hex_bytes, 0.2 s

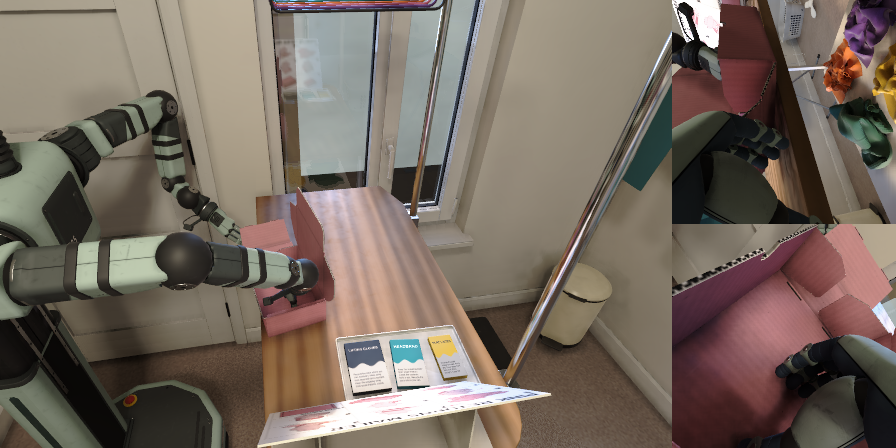R -108 784 690, 1 100 -4, -35 4 94, 56, tips 12 5 104, 18 74 106, 3 73 105, -10 75 102. L -287 785 954, 61 75 26, -54 16 83, 70, tips 13 2 105, 17 -81 106, 4 -80 105, -10 -81 102. Base. Camera 1661, 1 60 80, 100 -1 0

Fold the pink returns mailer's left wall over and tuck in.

8008008008008008004178008008007F48037F380180D7FC8008008006E67807407F386284C210800800800800800800800800800800800800800800800
